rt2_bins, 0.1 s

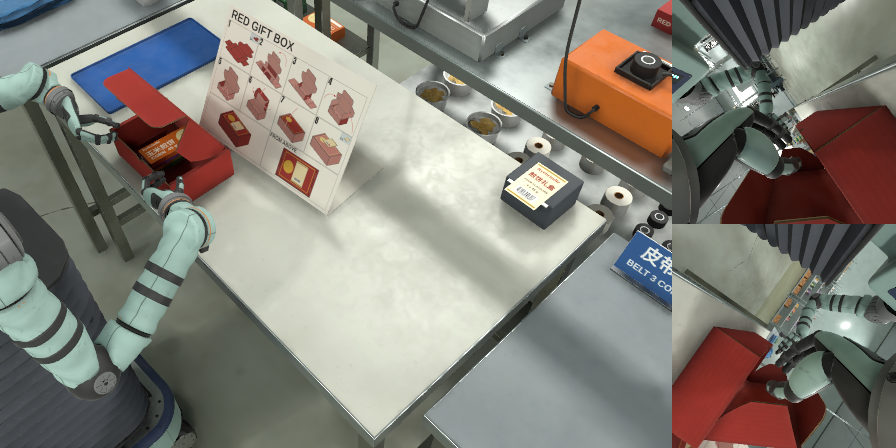R 412 -101 913, 76 59 -27, -61 79 0, 22, tips 12 22 104, 17 57 106, 3 57 106. L 416 113 906, 71 -65 -28, 68 74 0, 22, tips 12 -22 104, 17 -57 105, 3 -57 105. Base. Camera 22 -964 1870, 44 44 -78, 70 -72 -1

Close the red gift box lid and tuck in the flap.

0 128 127 128 128 128 128 186 128 128 128 128 128 128 128 128 128 128 128 128 128 128 128 185 128 128 128 128 128 128 128 128 128 128 128 128
